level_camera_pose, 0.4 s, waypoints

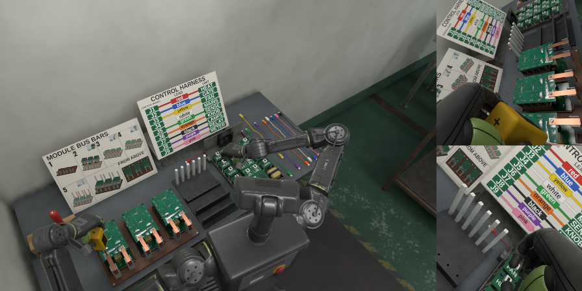R 104 1166 846, -8 100 6, -78 -10 62, 9, tips 17 30 106, 18 64 108, 6 43 74, -10 40 66, -22 39 59. L -365 1055 440, 0 100 -1, -40 -1 -92, 33, tips 26 -22 124, 18 -72 126, 4 -67 124, -12 -64 121, -27 -66 109. Base. Camera 1339, 4 78 63, 100 -5 0
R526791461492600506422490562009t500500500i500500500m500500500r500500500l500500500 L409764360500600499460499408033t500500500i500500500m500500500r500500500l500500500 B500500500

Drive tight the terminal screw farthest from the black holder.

Ri499499500l500500499 L409763360501600499471499404019t484459483i502529490m500511496
